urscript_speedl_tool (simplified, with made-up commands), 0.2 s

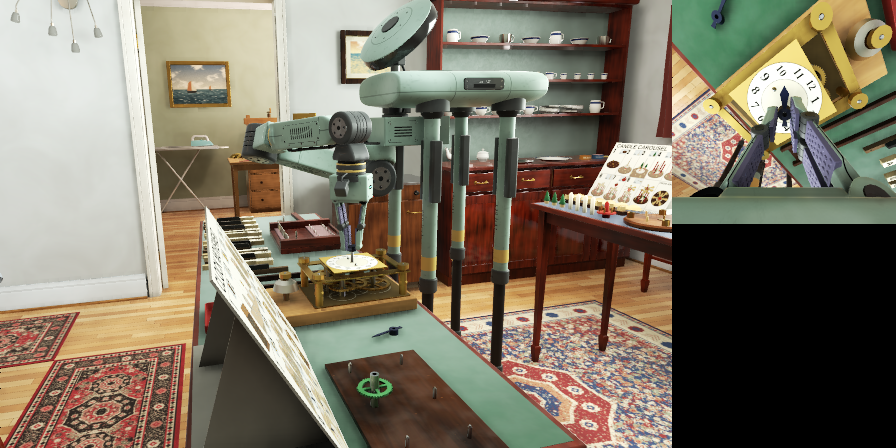R 30 268 1042, 0 100 0, -95 0 31, 15. Base. Camera 415, 0 22 98, 100 2 0

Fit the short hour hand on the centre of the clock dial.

speedl(in_tool([0.001, -0.001, 0.082, 0.00, 0.00, 0.00]), a=5)
rq_move(240)
set_base([0.000, 0.000, 0.00])
